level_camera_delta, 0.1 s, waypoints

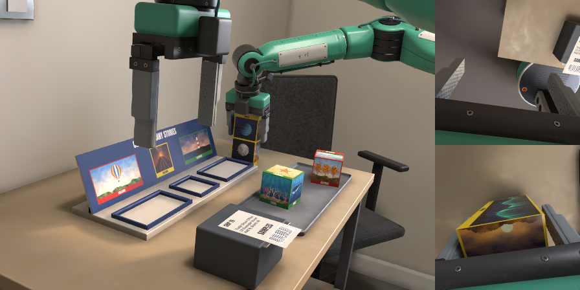R 110 317 1217, 11 97 21, 87 1 -48, 88. L -31 119 475, 0 100 0, 47 0 88, 110. Base. Camera 401, 2 28 96, 100 -9 0

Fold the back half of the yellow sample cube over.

R498487498534500481500 L500500500500500500500 B500501500
